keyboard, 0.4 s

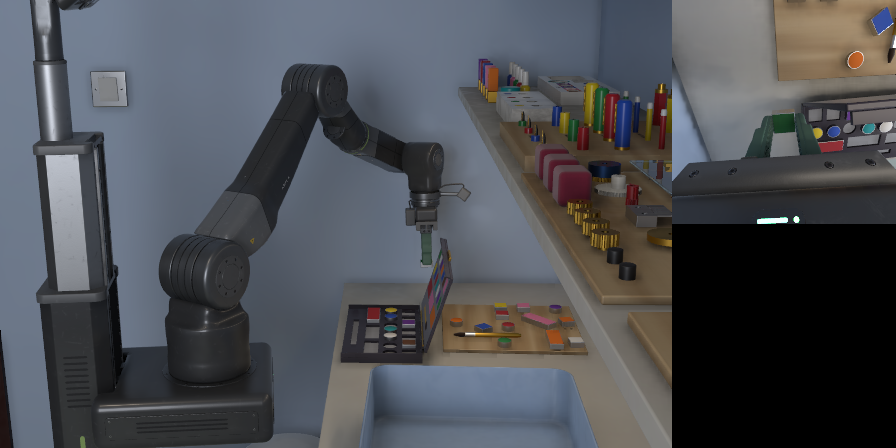R 194 613 2038, 2 100 -7, -5 -6 -100, 27. Base. Camera 731, 0 25 97, 100 2 0

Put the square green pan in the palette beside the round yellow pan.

> a38 f53 s58 i3 j1 x27
